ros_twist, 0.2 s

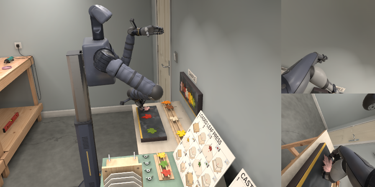R 323 78 45, 51 0 -86, 2 100 1, 25, tips 15 18 124, 14 73 125, 6 44 70, -10 40 63, -21 40 57. L 463 224 579, 28 -94 -21, -93 -20 -32, 96, tips 15 12 123, 21 -106 124, 4 -106 125, -13 -107 122, -28 -104 102. Camera 45 -1626 857, 14 92 -37, 98 -17 -5

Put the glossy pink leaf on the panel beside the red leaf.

right_twist: {linear: {x: 0.000, y: 0.000, z: 0.000}, angular: {x: 0.00, y: 0.00, z: 0.00}}
right_gripper: {position: 0.025}
right_thumb: {thumb_x: 0.000, thumb_y: -0.020, thumb_z: 0.000}
right_index: {index_x: -0.002, index_y: 0.023, index_z: 0.003}
right_middle: {middle_x: 0.000, middle_y: 0.000, middle_z: 0.000}
right_ring: {ring_x: 0.000, ring_y: 0.000, ring_z: 0.000}
right_little: {little_x: 0.000, little_y: 0.000, little_z: 0.000}
left_twist: {linear: {x: 0.000, y: 0.000, z: 0.000}, angular: {x: 0.00, y: 0.00, z: 0.00}}
left_gripper: {position: 0.096}
left_thumb: {thumb_x: 0.000, thumb_y: 0.000, thumb_z: 0.000}
left_index: {index_x: 0.000, index_y: 0.000, index_z: 0.000}
left_middle: {middle_x: 0.000, middle_y: 0.000, middle_z: 0.000}
left_ring: {ring_x: 0.000, ring_y: 0.000, ring_z: 0.000}
left_little: {little_x: 0.000, little_y: 0.000, little_z: 0.000}
